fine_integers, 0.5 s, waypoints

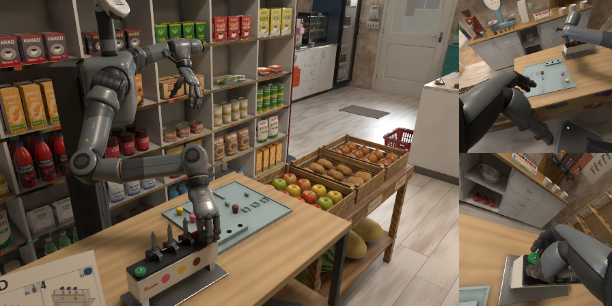R 353 -654 995, 0 -1 -100, 12 -99 0, 29, tips 17 24 123, 26 69 124, 6 69 124, -13 40 66. L 319 -35 1220, -37 -12 -92, -69 69 19, 96, tips 17 13 122, 29 -106 123, 6 -107 125, -18 -107 121. Base. Camera 263 -1512 1616, 16 90 -40, 99 -17 0
35328,-65369,99525,31313,1859,-72,2854,1693,2397,12331,2551,6879,12442,560,6923,12441,-1308,3986,6627,31913,-3467,121964,10941,-25228,-564,9600,1685,1264,12196,2906,-10598,12349,560,-10690,12459,-1799,-10703,12099,0,0,0

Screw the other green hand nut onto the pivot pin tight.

35400,-65414,99582,29411,10874,-25,1990,1693,2797,12331,2526,6215,12451,560,6696,12460,-1331,3997,6604,32010,-3477,122035,10946,-25228,-566,9600,1684,1263,12196,2906,-10597,12349,560,-10689,12459,-1799,-10703,12099,-5,-2,-2
